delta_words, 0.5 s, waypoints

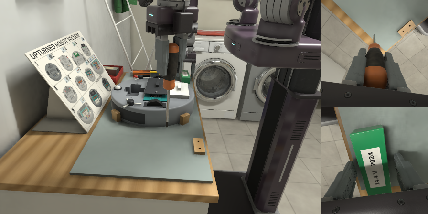R 141 396 1154, 0 100 0, -100 0 0, 66. L 24 150 481, -1 100 0, 85 0 53, 30. Base. Camera 436, 1 46 89, 100 -3 0

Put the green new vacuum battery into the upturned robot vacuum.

R right 0 tipaway 0 close 32 L left 1 away 1 close 9 B500500500
